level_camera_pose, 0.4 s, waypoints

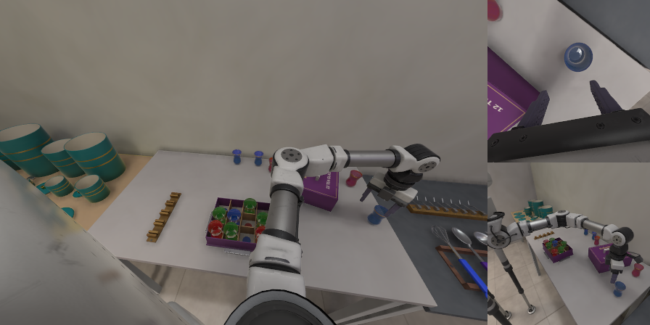R 484 511 349, 0 100 0, 61 0 -79, 72. Base. Camera 632, 0 65 76, 100 0 0
R621628337500600500561500421072 B500500500

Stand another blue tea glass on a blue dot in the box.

R635628338501600500561500421072
